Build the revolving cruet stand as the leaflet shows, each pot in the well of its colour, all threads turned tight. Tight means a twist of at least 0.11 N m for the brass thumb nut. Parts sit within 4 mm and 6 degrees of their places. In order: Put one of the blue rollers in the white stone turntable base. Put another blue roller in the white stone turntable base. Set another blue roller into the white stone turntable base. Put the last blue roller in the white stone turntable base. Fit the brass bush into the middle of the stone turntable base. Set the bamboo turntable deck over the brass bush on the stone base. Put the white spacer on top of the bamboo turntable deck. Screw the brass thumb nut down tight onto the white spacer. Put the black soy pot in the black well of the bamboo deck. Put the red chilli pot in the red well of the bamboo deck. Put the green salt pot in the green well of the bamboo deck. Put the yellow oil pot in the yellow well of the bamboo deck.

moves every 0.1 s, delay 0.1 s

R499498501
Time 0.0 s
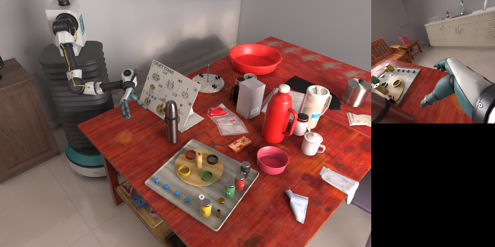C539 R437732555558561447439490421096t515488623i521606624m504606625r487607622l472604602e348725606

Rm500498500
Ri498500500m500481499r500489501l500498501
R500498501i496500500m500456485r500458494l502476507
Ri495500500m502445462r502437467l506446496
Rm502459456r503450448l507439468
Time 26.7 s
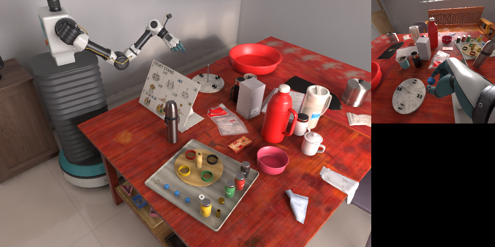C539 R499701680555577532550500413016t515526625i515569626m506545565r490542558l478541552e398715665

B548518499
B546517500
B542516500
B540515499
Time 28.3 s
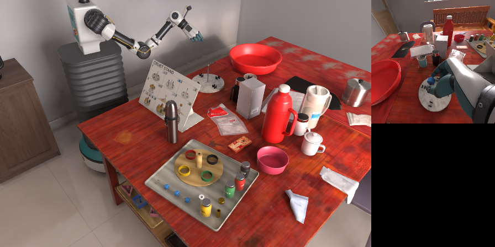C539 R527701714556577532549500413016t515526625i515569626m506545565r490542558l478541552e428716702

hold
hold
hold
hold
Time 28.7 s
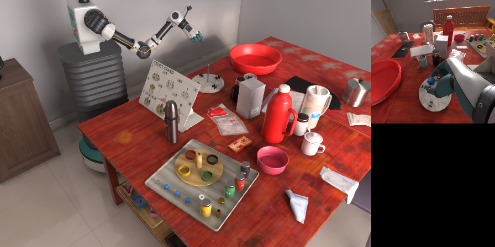C539 R527701714556577532549500413016t515526625i515569626m506545565r490542558l478541552e428715702

R499511502
R500525504
R500541506
R501547507
R501554507
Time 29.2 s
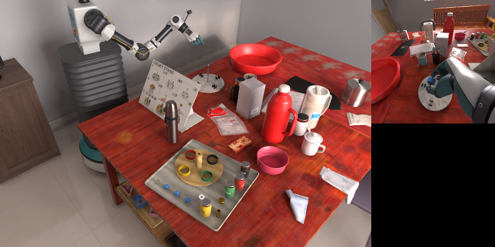C539 R528710715556577532549500413016t515526625i515569626m506545565r490542558l478541552e425719701

R501555507
R501555507
R501555508
R501554508500501499500
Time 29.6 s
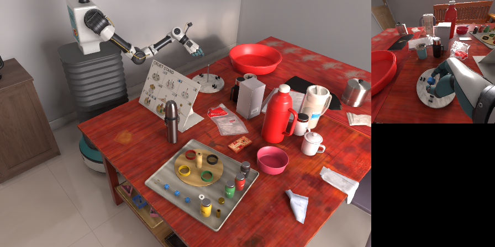C539 R529732718556577532549500413016t515526625i515569626m506545565r490542558l478541552e418725699

R501553507
R500552506
R500547506
R500538505
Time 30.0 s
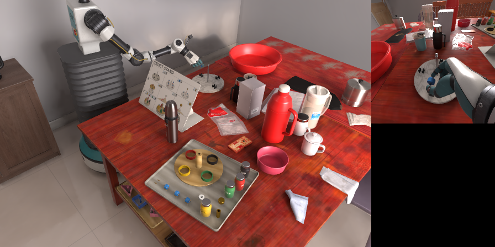C539 R530754721556576531549500413016t515526625i515569626m506545565r490542558l478541552e416727698

R500525503
R499511501
hold
hold
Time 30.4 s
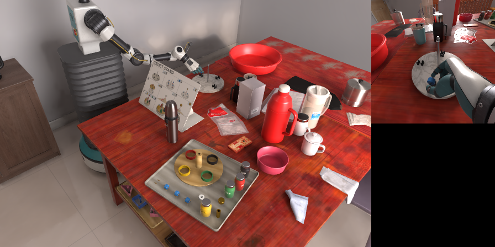C539 R530767722557576531549500413016t515526625i515569626m506545565r490542558l478541552e416726699

hold
hold
R499503500
R499507500500499500500
R498510500
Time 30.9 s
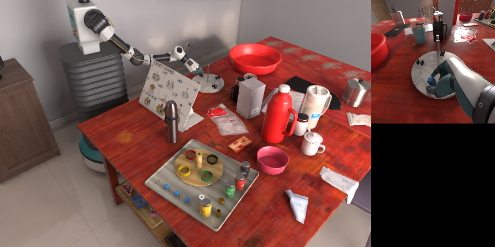C539 R530768722556576531549500413016t515526625i515569626m506545565r490542558l478541552e416726699

R498510500
R498510500
R499508500
R499504500
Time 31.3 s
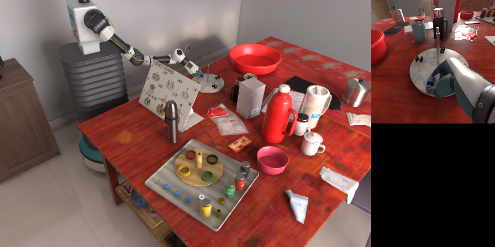C539 R530772722556576532549500413016t515526625i515569626m506545565r490542558l478541552e416726699

R499501500
hold
hold
hold
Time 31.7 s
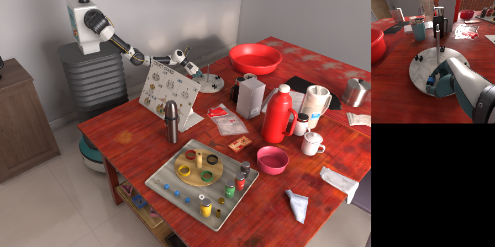C539 R530773722556576532549500413016t515526625i515569626m506545565r490542558l478541552e417726699

hold
R499499500
hold
hold
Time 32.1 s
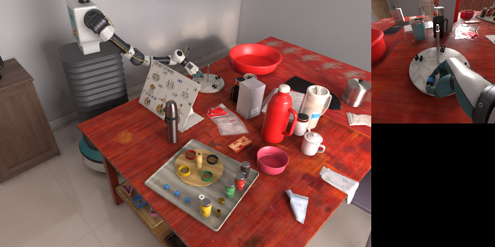C539 R530774722556576532549500413016t516526625i515568626m506545565r490542558l478541552e417726699

Rt500506498i500495499
Rt500502500i500498500
Rt500499500i500501500
R498497499t500497500i500503500
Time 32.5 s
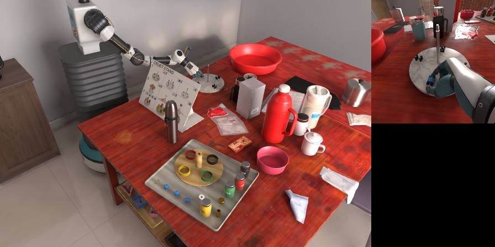C539 R530774722556576532549500413017t516525625i515569626m506545565r490542558l478541552e417726699

R493491496t500495500i500505500
R488481494t500493500i500506500m500499504r500498503l500499503
R485466495500499500500t500496500i500503500m500499507r501497504
R486455498500497500500m500499507r500499506
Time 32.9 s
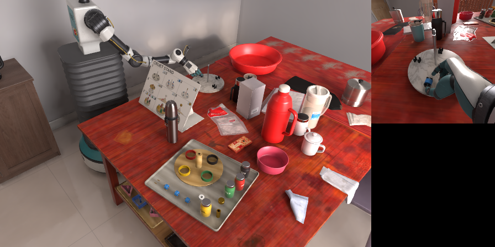C539 R527769720556576532549500413025t515519625i515575626m506544567r490541559l478540554e414728697

R489447501500496500500m500500505r500500504l500500502
R490446502500496500500m500500503r500501503
R491444503500496500500r500500502l501500502
R491444503500495500500r500500502
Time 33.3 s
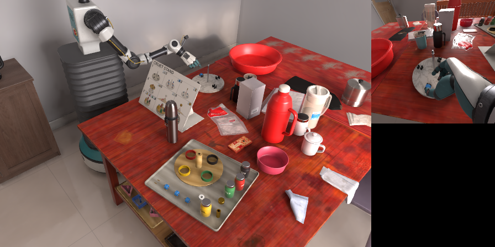C539 R522747720554576535554500416026t515519625i515575626m506543574r490540565l478540557e410731696

R492443504500495500500l500500502
R492443503500496500500l500500502
R492443503500496500500
R491445503500496500500
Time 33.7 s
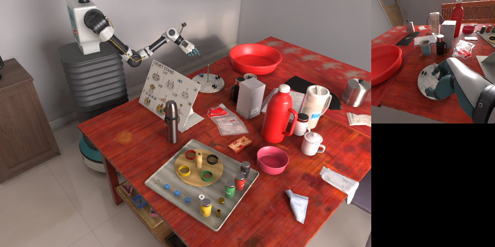C539 R520728721552576538559500419026t515518625i515575626m506543574r490540566l478540559e412729699

R491446503500495500500l501499501
R492450503500496500500
R494461503500497500500
R495472502499498500500
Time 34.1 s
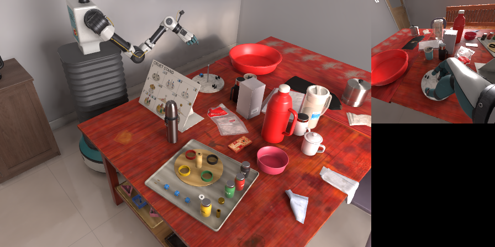C539 R517708722550576541563500423026t515518625i515575626m506543574r490540566l479539560e417724703

R496485501
hold
hold
hold
B499499500
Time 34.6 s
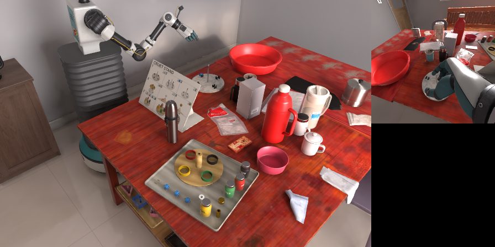C539 R516703723549577541565500424026t515518625i515575626m506543574r490540566l479539560e419721705

B495498500
B490495500
B484492500
B478489499
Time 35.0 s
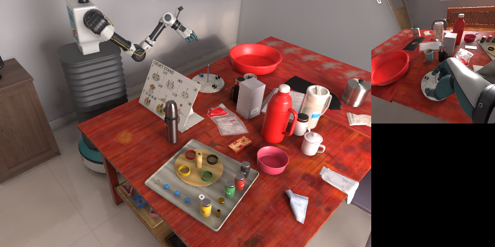C539 R515703721549577541565500424026t515518625i515575626m506543574r490540566l479539560e418721703

B472487499
B468485499
B464483499
B459480499
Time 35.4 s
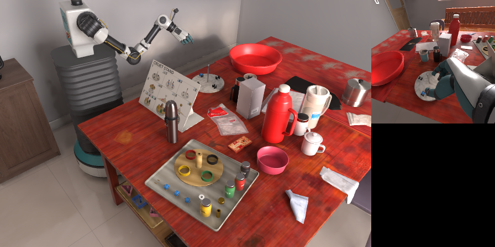C539 R507703709549577541564500423026t515518625i515575626m506543574r490540566l479539560e412721693

B455478499
B451476499
B449475498
B446474498
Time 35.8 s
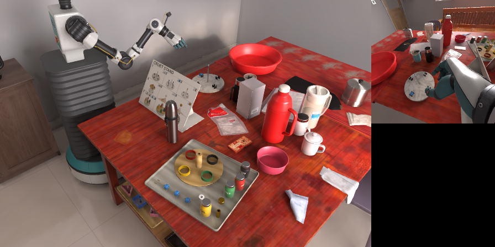C539 R496703691549577541564500423026t515518625i515575626m506543574r490540566l479539560e401721676

B445473498
B443473498
R499498501 B442472498
B442472499
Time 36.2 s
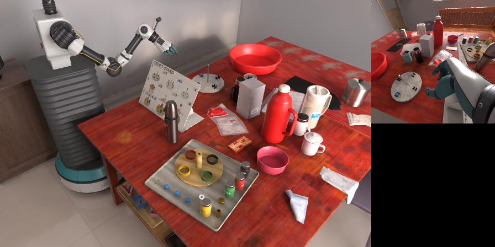C539 R481703669549577541564500423026t515518625i515575626m506543574r490540566l479539560e386721655

B442472499
B443472498
B443472498
B445473499
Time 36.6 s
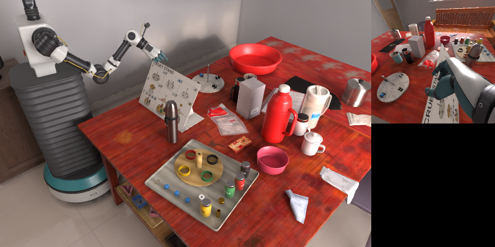C539 R467703646550577540563500423026t515518625i515575626m506543574r490540566l479539560e372721633

B448475499
B452477498
B456479498
B459480499
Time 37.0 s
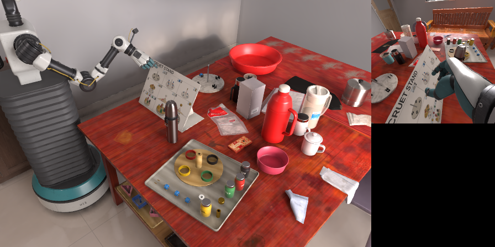C539 R453703626550577540563500422026t515518625i515575626m506543574r490540566l479539560e358721613

B463482499
B467484499
B473487499
B478489500
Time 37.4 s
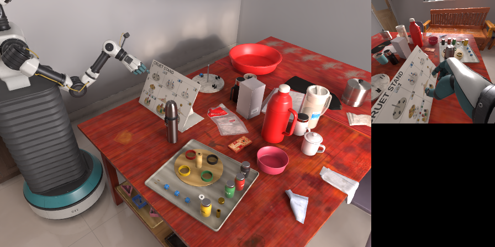C539 R444703612550577540563500422026t515518625i515575626m506543574r490540566l479539560e348721598

B483492500
B488495500
B495497500
B499497499
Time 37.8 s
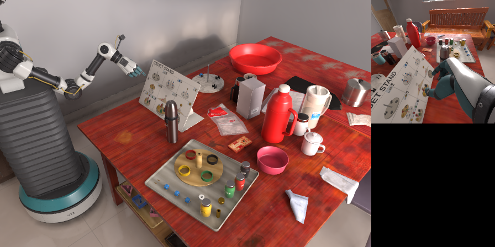C539 R440703606550577540563500422026t515518625i515575626m506543574r490540566l479539560e343721591

B499494499
B498488498
B496481496
R498498496501500500500 B495475495
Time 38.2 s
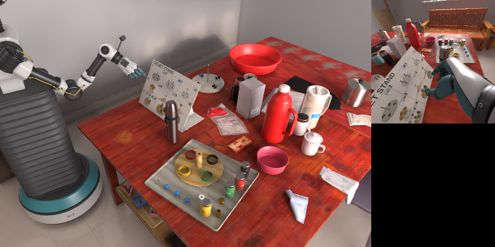C539 R441703603550577540562500422026t515518625i515575626m506543574r490540566l479539560e344721588

B494470494
R499498499 B493465493
B492461492
B491456492
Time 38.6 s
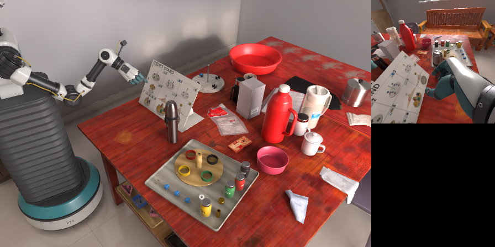C539 R445703586551577539561500421026t515518625i515575626m506543574r490540566l479539560e347721575

B491453491
B490450490
B489449489
B489446489
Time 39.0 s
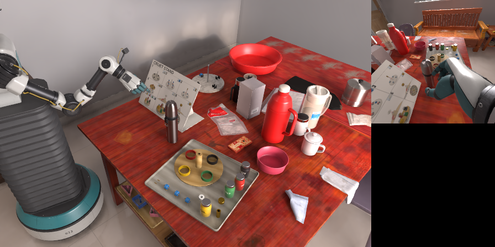C539 R451703562552577538559501419026t515518625i515575626m506543574r490540566l479539560e353721555

B489445489
B489446490
B489447490
B490448490
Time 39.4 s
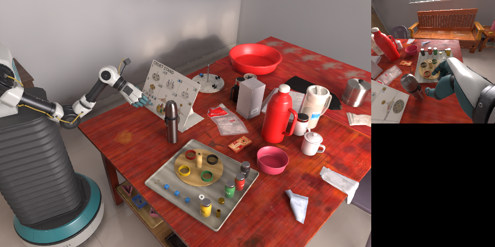C539 R457703535553577536556501417026t515518625i515575626m506543574r490540566l479539560e358721530

B490450490
B490452490
B491456491
B492460492
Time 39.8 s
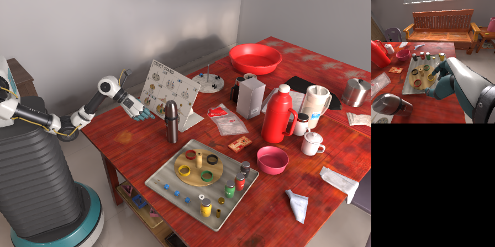C539 R461703510554577535554501416026t515518625i515575626m506543574r490540566l479539560e363721508

B493464493
B494470494
B495475495
B496481496
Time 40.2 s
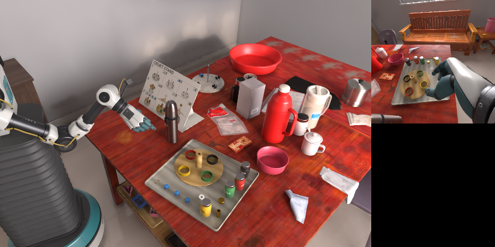C539 R464703491555577534552501415026t515518625i515575626m506543574r490540566l479539560e366721489

B498487497
B499493499
hold
hold
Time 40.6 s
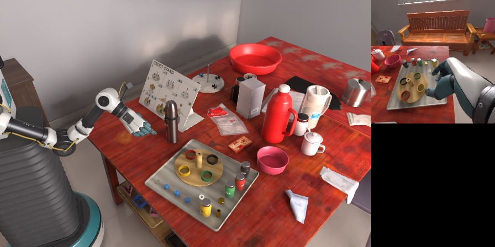C539 R465703486555577534552501414026t515518625i515575626m506543574r490540566l479539560e367721485

hold
hold
hold
hold
